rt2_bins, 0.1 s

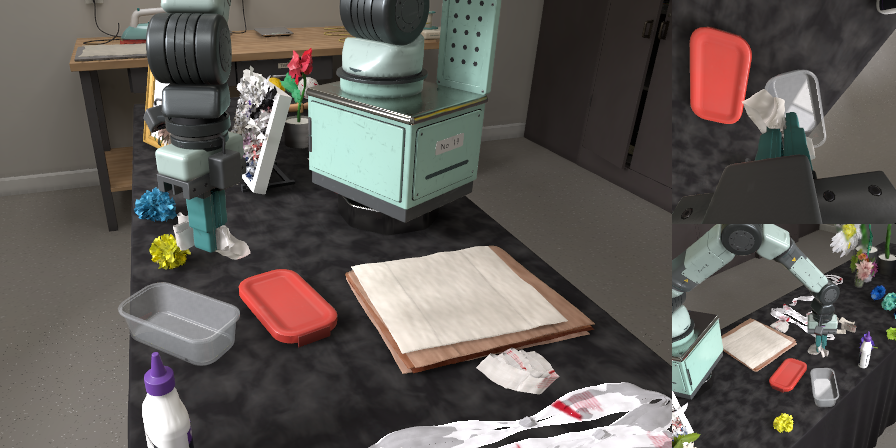R 474 135 165, 0 0 -100, 97 25 0, 6. Camera 798 709 506, -61 -65 -45, -73 68 0

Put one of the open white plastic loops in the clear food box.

0 134 118 128 128 128 132 238
